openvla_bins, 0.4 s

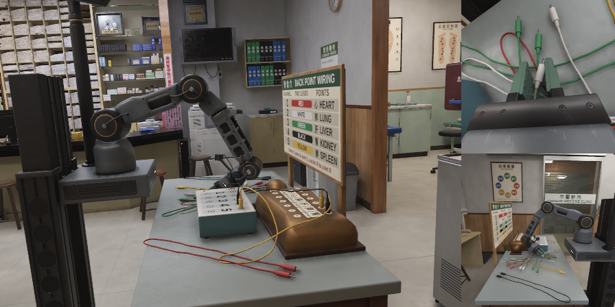R -68 147 1331, -76 51 40, 36 -17 92, 22. Base. Camera 390, -6 -98 -16

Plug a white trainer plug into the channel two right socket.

128 128 128 128 128 128 0 128 128 128
